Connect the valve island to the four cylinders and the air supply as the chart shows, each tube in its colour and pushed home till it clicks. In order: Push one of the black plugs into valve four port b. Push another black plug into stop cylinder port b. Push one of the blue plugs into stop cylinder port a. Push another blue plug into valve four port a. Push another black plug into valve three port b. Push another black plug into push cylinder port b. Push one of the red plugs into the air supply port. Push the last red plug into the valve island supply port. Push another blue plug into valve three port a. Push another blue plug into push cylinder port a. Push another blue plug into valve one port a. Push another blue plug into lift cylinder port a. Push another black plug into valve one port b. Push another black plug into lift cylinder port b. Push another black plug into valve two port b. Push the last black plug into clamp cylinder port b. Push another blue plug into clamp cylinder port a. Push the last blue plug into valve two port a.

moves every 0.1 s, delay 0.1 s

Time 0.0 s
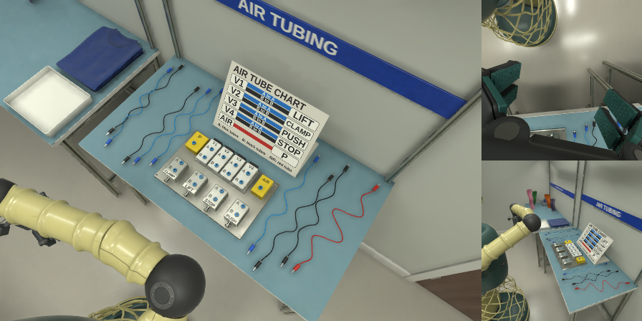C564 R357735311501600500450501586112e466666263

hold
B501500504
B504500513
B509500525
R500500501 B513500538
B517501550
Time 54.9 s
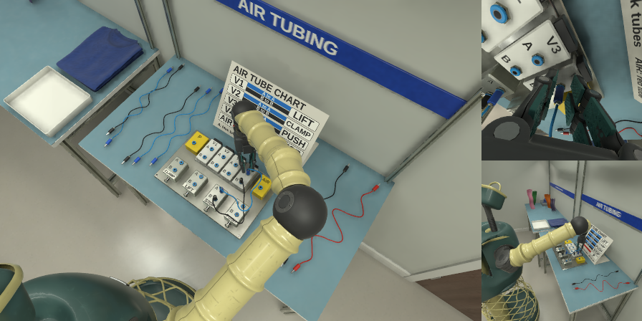C564 R504777377505591459599500514022e530667299

R499484503
R498466506502500501500
R497449507503500501500
R499438504506501501500e497471476
R500436500509502501500
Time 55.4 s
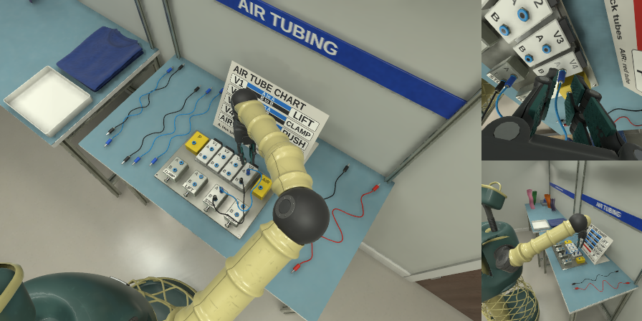C564 R503760380504593463599501514022e529661295

R507439495514504501500
R516445491519508501500
R530456492522513500500
R541469495523517498500
R550481500523520496500
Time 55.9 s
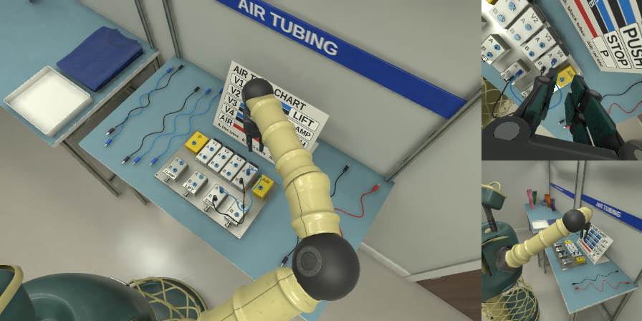C564 R513731377502600494600498498022e535647269

R555490502522521494500
R559497502522521492500
R561501501522520490500
R562505499522517489500
R562509497522514489500
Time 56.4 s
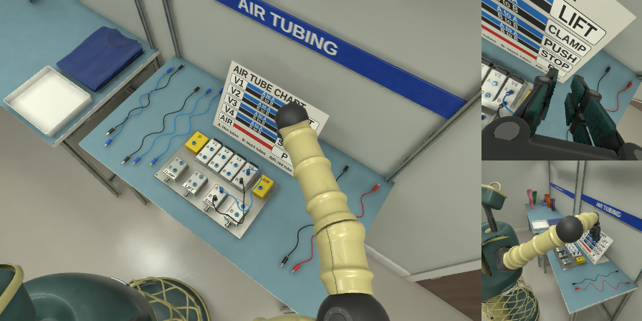C564 R547728377523591534590494457022e544646241

R561515496521512489500
R557520495520509488500
R551525496519507489500
R544529497517505490500
R540536498515503491500
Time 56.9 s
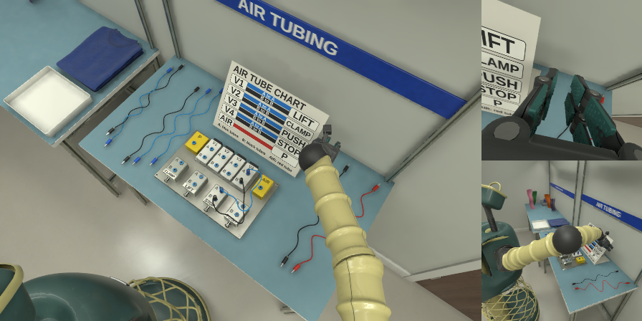C564 R576739374545568558581497441022e551653231

R537542501514501491515
R534546502513501492500
R531549503512501493500
R526549504510500494500
R523549505508500494500
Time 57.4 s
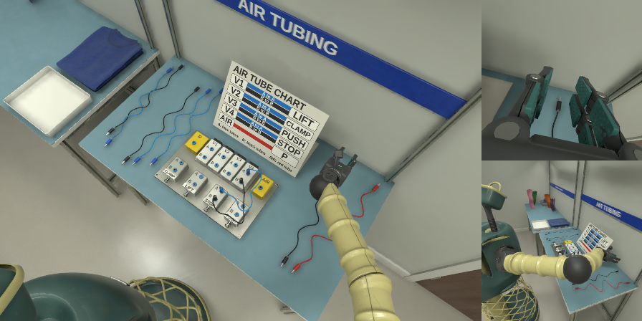C564 R592761376553549569579500439037e564677228

R517542506506499496500
R511533505504499497500
R505520503
R502510502501500499500
hold
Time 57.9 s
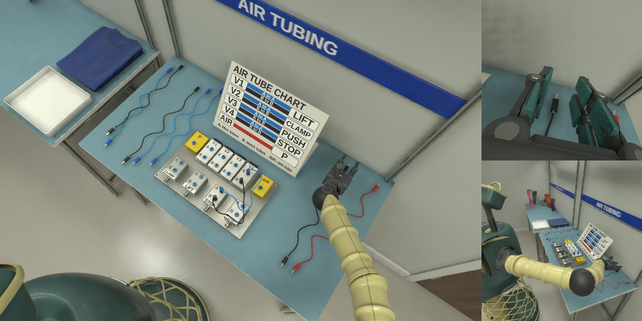C564 R600778378555541573580500439037e571697231

hold
R499500500
hold
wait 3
R499499501
hold
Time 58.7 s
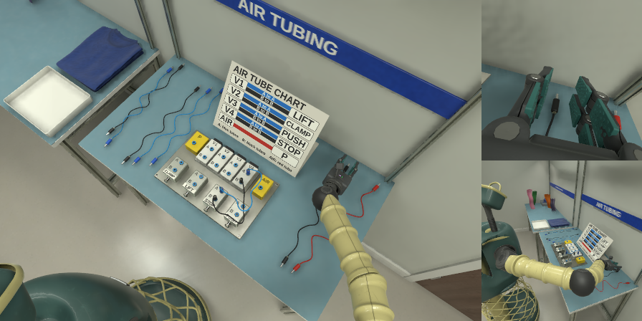C564 R600779378555540573580500440037e571697231

hold
hold
R500505500500500500492
R502511501500499500490
R504516502
R505518502500499500497
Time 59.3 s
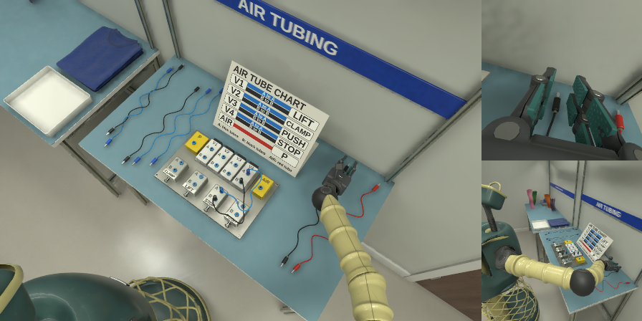C564 R600782379555540573580500440027e571699233

R502518501
R500514500
R499509500
R499507500
hold
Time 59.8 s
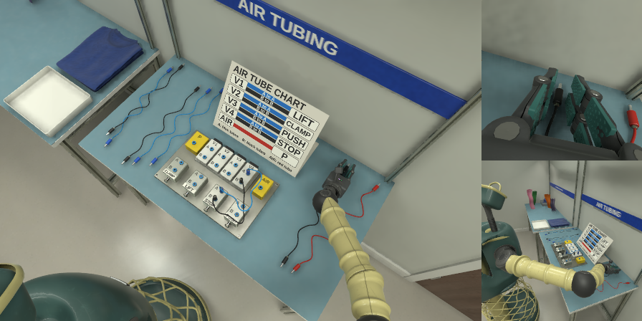C564 R601790379554541574580500441024e572703235

R499501500500500500503
R499501500500500500497
R499501500500500501490
R500501500500500501478
hold
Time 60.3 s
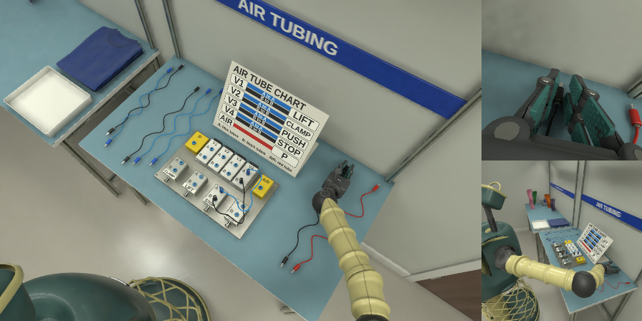C564 R602790379554540574580501440014e572703235

hold
hold
hold
R498494500
R496485500
R491466498498502501500
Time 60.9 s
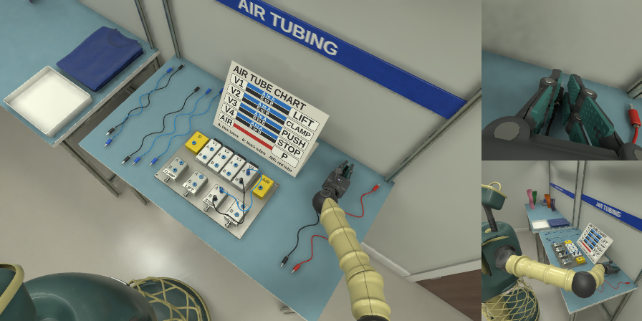C564 R601788379554541574580501441012e572702233

R484451497497503501500e491461495
R475443496495504502500e487451496
R470442494494505503500
R466444493493504504500
R463447493492503505500
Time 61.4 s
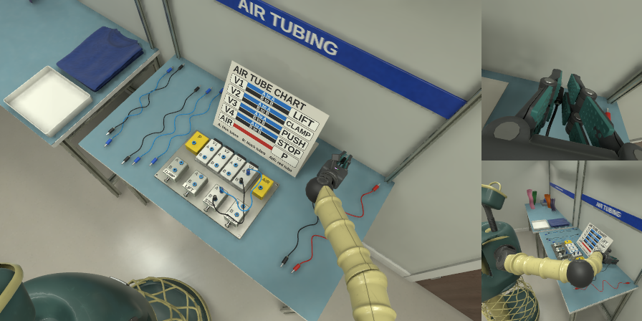C564 R588760376556549567577500436012e565679230

R459450493491501505500
R454453492490498505500
R449457492490495506500
R447463492489492506500
R444470493487488505500
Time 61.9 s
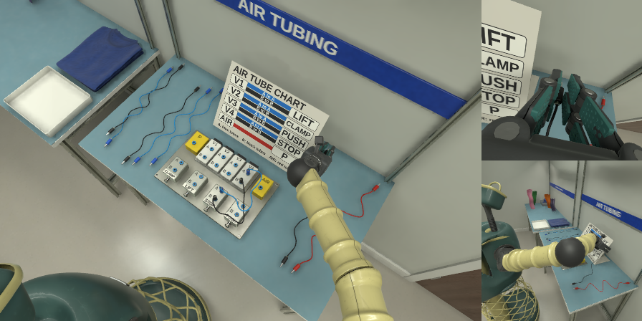C564 R564737372547565560580497441012e553655227

R440475494486486505500
R438480495485484506500
R437485496484482506500e489487506
R437490498482481505500e492492515
R436495499480481505500
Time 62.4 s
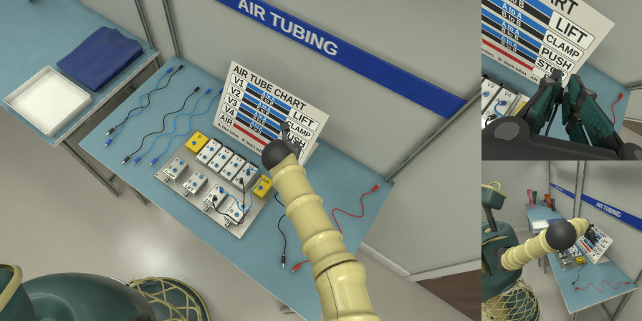C564 R535727369526582552593492465012e545645227

R435498502478482505500
R437501504477483504500
R440506506475484503500
R444511507474485502500
R450517508474486501500
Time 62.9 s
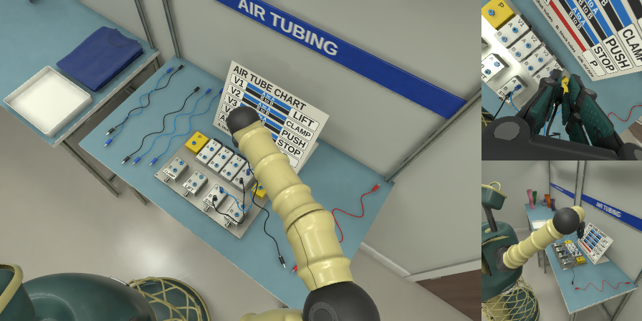C564 R500729372508599514600492502012e534639255

R457523508474486500500
R467532508474485499500
R476540508475484499500
R486547506478486498500
R493548504483488497500
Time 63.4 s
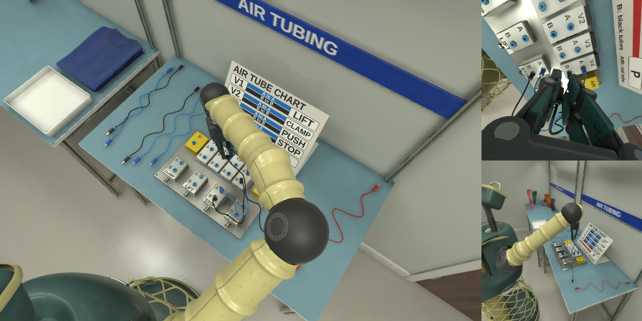C564 R484747376511595470595498531012e521648290

R498541502490492498500
R500530501495496499500
R500518500
R500509500500499500500
hold
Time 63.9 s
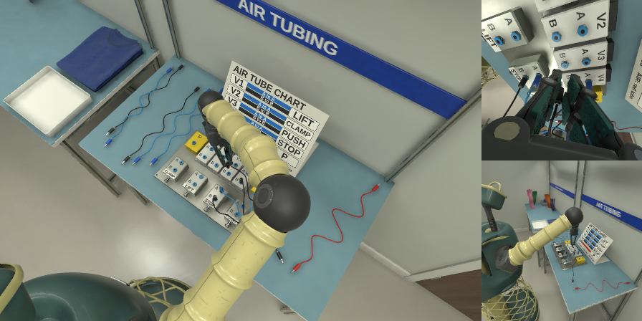C564 R484761377516591462592501539012e519655301

hold
hold
hold
hold
hold
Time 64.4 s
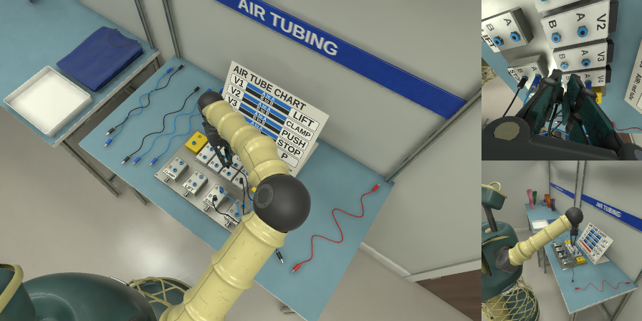C564 R484761377516591462592501539012e519655301

R499507500
R499514500
R500519500499500500500
R500519500
R500516500
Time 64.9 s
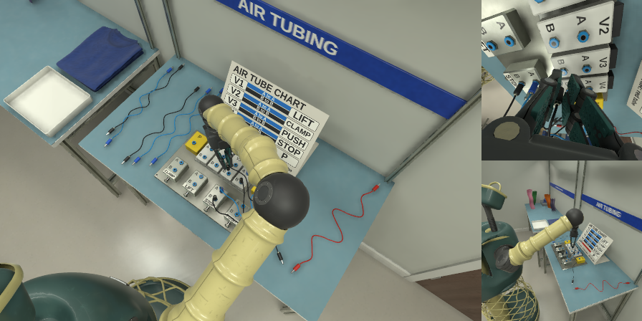C564 R484769377516591461592501539012e519659303

R499511500
R499508500
R500507500
R500506500
R500505500
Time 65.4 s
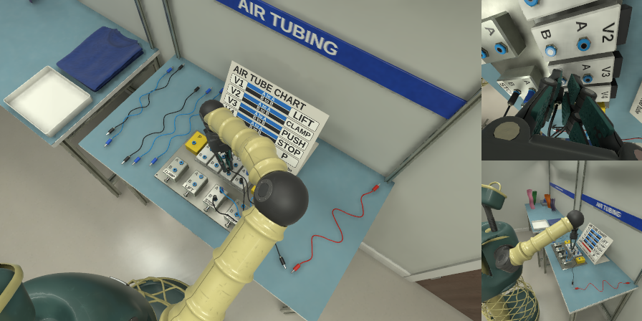C564 R484773377516591461592501539012e519661305

hold
hold
hold
hold
R499505499
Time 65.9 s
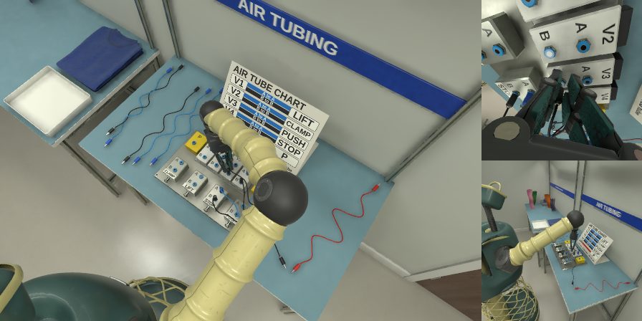C564 R484774377516591461592501539012e519661305

R499508499
R499510500
R499510500
R499511499
R500510499
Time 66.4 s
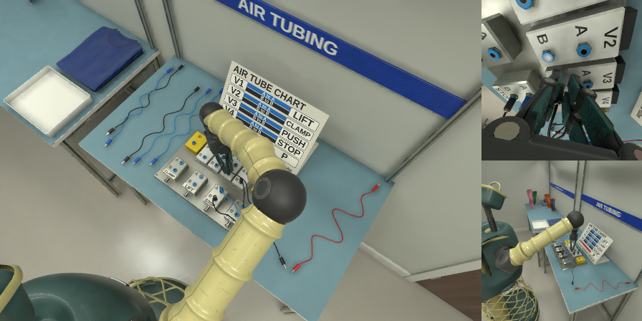C564 R484777377517590461592500539012e519663307

hold
hold
R500511499
R499512499
hold
hold
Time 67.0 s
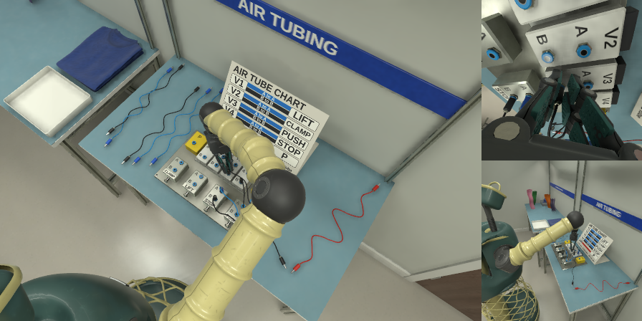C564 R484777377517590460592500540013e518663308

hold
hold
R499504499
R499500499501501501515
R499499499501501501510
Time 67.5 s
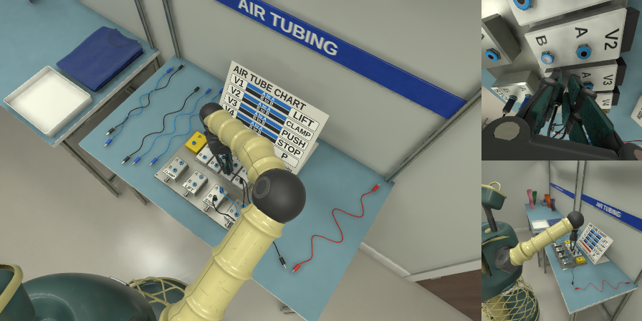C564 R484777377517590460592500539014e518663307

hold
hold
R500499501
R499494502
R498485502501500499500
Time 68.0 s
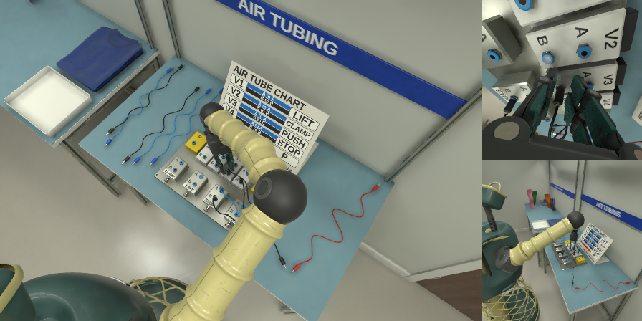C564 R484776377516591461592501539023e519663306

R498466503503502498500e494479488
R498449503505505497500e493469480
R499440500508509496500e494464472
R502439496510512494500
R507442492512517492500
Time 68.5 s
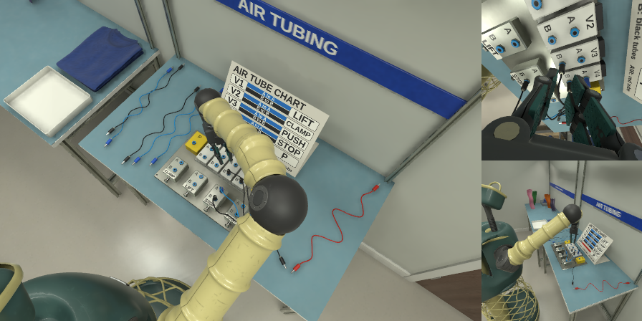C564 R483754378517593468595492529023e516651298

R509445489513521492500
R513452485514524491500
R517461483513527491500
R519470482513530491500
R520478481512530491500
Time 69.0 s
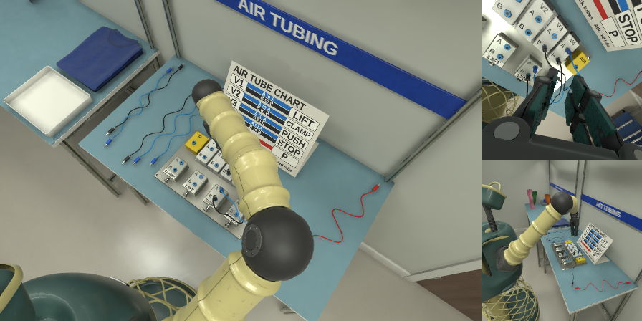C564 R491727369524596484593473476023e512628272

R520485478510530490500
R521489476510531489500
R522493474509531488500e473476478
R522495472508531487500
R522498470506530487500
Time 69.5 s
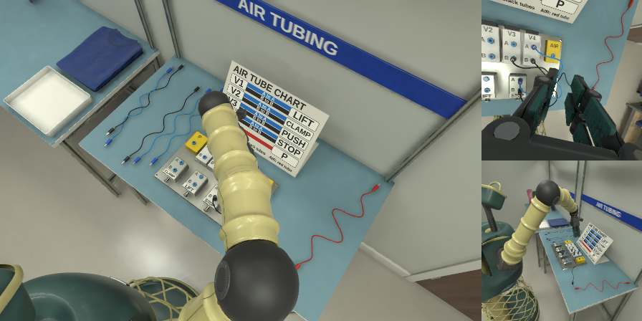C564 R503722355535592485557466425023e500616258

R523501467505530486500
R524504463503530485500
R524506460502529484500
R523510458501529483500
R523514456500528483500
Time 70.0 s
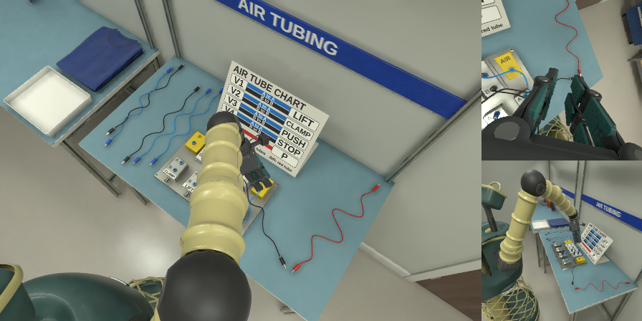C564 R516724335546582467498464407023e483608255

R522519456499527484500
R521525457499527484500
R519533460499527483500
R517539464499526483500
R514543470499524483500
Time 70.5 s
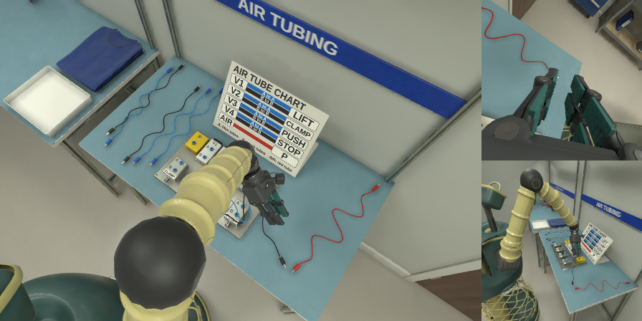C564 R526737314547569445447472420023e472608266

R511547473499523483515
R508550477499521484500
R507551481499520485500
R506550484499517487500
R505546486499514489500
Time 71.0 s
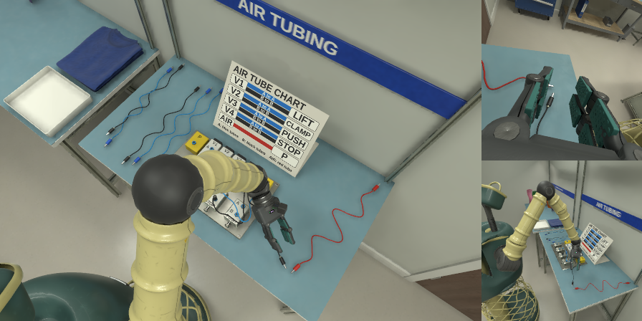C564 R531765300538553424413493452038e469629303

R504537489500509492500
R502528492500505496500
R501516495
R500507498
R500502499
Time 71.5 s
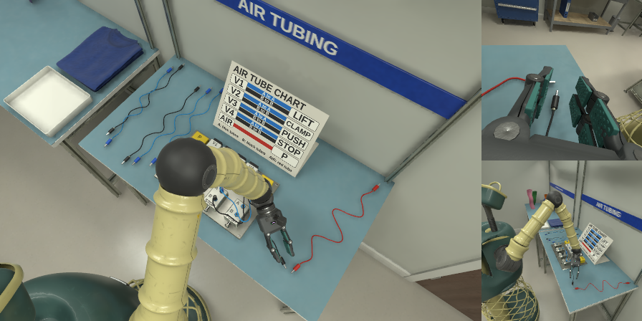C564 R533778296534550420408500461038e472640314

hold
hold
hold
R500505498500500500492
R500511497500500500490
R501517495499500500500
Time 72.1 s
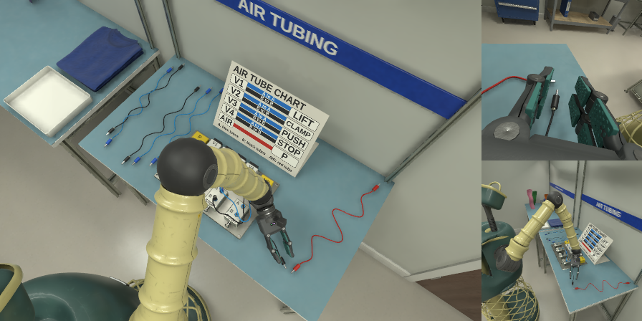C564 R533780295534550420408500460029e473640314

R501519495499500500497
R501518496
R500514499
R499510500
R499507500
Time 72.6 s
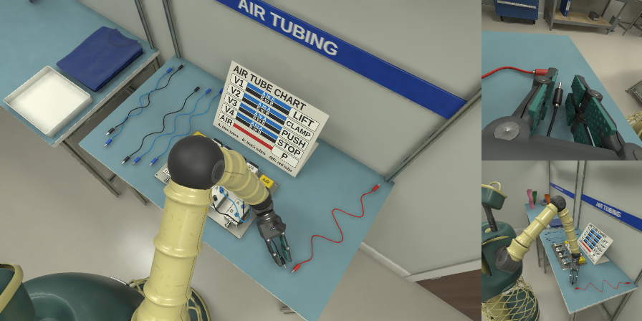C564 R533789293534549420408499460024e475648320

R500504500
R500503500500500500490
R500503500500500500490
R500503500501500500490
R500503499501500500484
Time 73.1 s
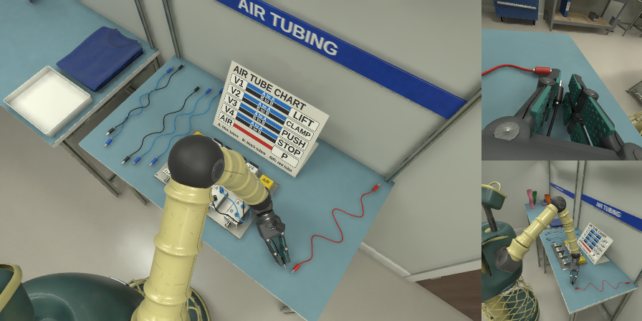C564 R533790293534548420408500461015e475649321

hold
R501503500
hold
hold
R501496500
R501488501501499501500
